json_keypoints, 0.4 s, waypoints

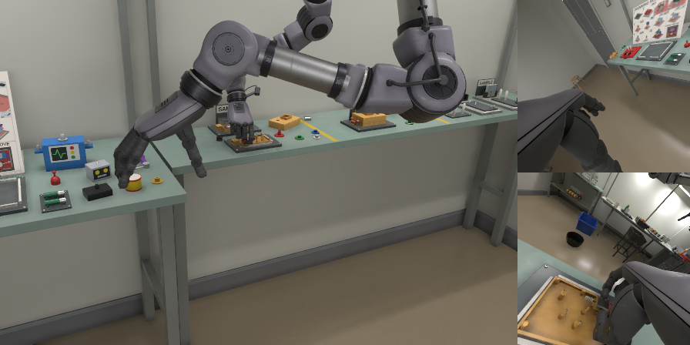R 190 -391 19, -2 -2 -100, -10 100 -1, 9, tips 15 28 108, 22 60 110, 5 44 64, -12 42 58, -28 39 52. L 435 380 272, 0 0 -100, -100 0 0, 96, tips 15 12 123, 26 -105 124, 5 -106 125, -16 -106 122, -40 -102 103. Base. Camera 409 1075 587, -16 -90 -41, -99 17 3
{"right": {"points": [192.2, -388.7, 138.8, 191.4, -405.0, 19.1, 188.5, -376.1, 18.7], "thumb": [15.4, 28.0, 108.3], "index": [22.0, 59.6, 109.7], "middle": [5.0, 44.4, 64.4], "ring": [-11.6, 41.7, 57.6], "little": [-27.5, 39.2, 52.4]}, "left": {"points": [435.1, 379.7, 392.2, 377.1, 379.7, 272.2, 493.1, 379.7, 272.2], "thumb": [15.0, 12.0, 123.1], "index": [25.9, -105.4, 124.4], "middle": [5.0, -106.2, 125.3], "ring": [-16.1, -106.3, 121.7], "little": [-39.7, -102.0, 103.2]}, "base": [0.0, 0.0, 0.000]}

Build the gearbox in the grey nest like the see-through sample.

{"right": {"points": [193.1, -389.2, 144.5, 192.5, -407.4, 24.7, 189.2, -374.6, 24.3], "thumb": [15.4, 24.9, 108.2], "index": [22.1, 63.5, 109.7], "middle": [5.0, 44.5, 64.4], "ring": [-11.4, 41.0, 58.4], "little": [-27.2, 38.9, 52.7]}, "base": [0.2, 0.0, 0.000]}
